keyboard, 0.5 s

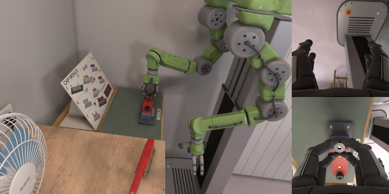R 83 632 1036, 0 100 0, 100 0 -6, 1, tips 19 -10 146, 18 7 146, -18 4 145, -18 -5 145. L 341 824 717, 17 99 0, 0 0 100, 126, tips 18 74 147, 18 -74 147, -18 -74 147, -18 74 147. Base. Camera 1520, 5 53 85, 100 -10 0

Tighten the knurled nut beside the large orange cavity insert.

R> a1 k1 e64 x1
